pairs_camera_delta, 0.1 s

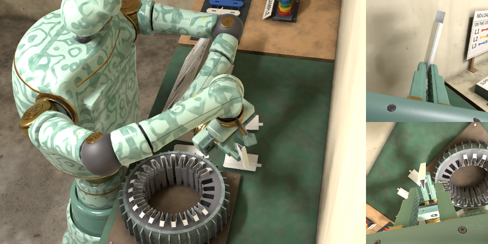R 131 46 1419, 19 50 85, -72 66 -22, 26. L 146 86 1528, 66 54 -52, -71 66 -22, 5. Base. Camera 1448, -6 -69 -72

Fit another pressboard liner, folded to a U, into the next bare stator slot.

R: position x=+3 y=-3 z=+1 rotation rx=+0.4 ry=+0.4 rz=-0.4 | L: position x=-2 y=+0 z=-4 rotation rx=-0.3 ry=+0.6 rz=-0.2 grip=-1
